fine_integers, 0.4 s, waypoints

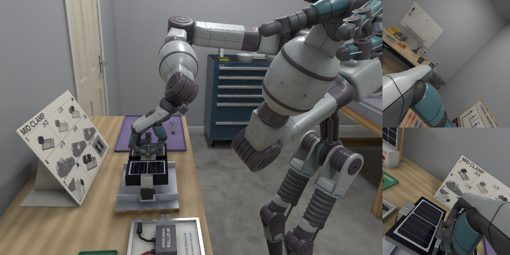R 734 0 137, 0 2 -100, 96 -28 -1, 0, tips 24 44 133, 27 72 136, 9 55 79. L 636 526 579, 97 7 -23, 7 -100 -1, 119, tips 21 14 152, 30 -130 154, 6 -130 154. Base. Camera 941 859 612, -36 -85 -39, -93 38 3
73427,-32,13720,-24967,-18741,-146,0,2426,4430,13331,2689,7173,13566,900,5538,7924,63607,52576,57923,-24263,-700,-19087,11900,2146,1356,15193,2992,-12960,15360,581,-13011,15448,0,0,0

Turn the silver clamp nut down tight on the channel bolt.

73212,183,13602,-30043,-9002,63,0,2505,5012,13067,2802,6454,13214,897,5540,7967,63662,52660,57869,-24272,-696,-19093,11900,2133,1348,15195,2994,-12955,15362,577,-13005,15449,4,-14,-1
